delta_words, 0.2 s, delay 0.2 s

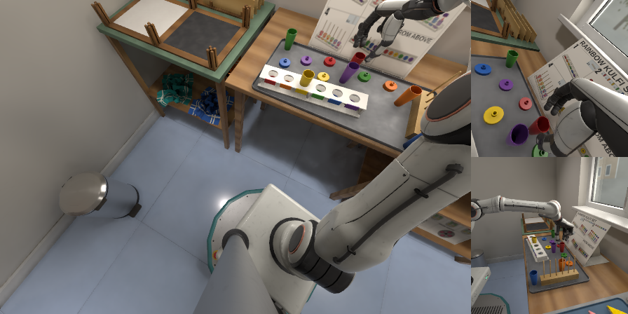R 478 444 601, 0 100 0, -13 0 99, 56, tips 22 28 176, 34 105 178, 9 105 178, -14 57 94, -30 56 84. Base. Camera 550, 0 93 37, 100 0 0

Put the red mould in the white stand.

R down 19 away 1 close 2t500500500i500500500m500500500l500500500 B500500500
